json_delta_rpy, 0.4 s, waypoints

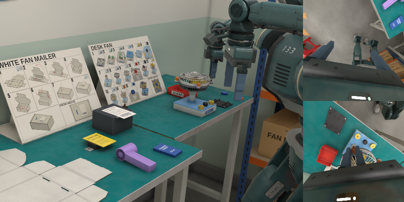R 222 -531 166, -1 0 -100, -11 99 0, 14. L 329 256 345, 0 0 -100, 0 -100 0, 110. Base. Camera 621 1357 679, -7 -94 -33, -100 4 8

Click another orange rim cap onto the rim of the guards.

{"right": {"position": {"x": -0.2, "y": 0.0, "z": -8.3}, "grip": 0.00}, "base": {"forward": 0.1, "left": 0.1, "turn_left": 0.0}}
